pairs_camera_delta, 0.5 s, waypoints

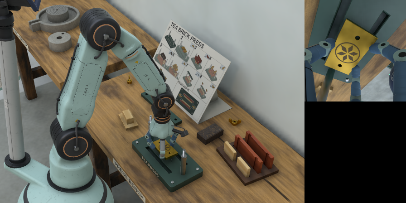R 36 178 1650, 1 78 63, -84 34 -42, 60, tips 0 -47 148, 29 18 146, -28 18 146. Base. Camera 2060, -1 -77 -63

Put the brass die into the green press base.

position x=+6 y=+6 z=+1 rotation rx=+2.6 ry=+0.2 rz=-1.8 grip=-15 thumb thumb_x=+0 thumb_y=+27 thumb_z=-7 index index_x=-1 index_y=-15 index_z=-3 middle middle_x=+4 middle_y=-17 middle_z=-4 | base forward=+0 left=+0 turn_left=+0.0
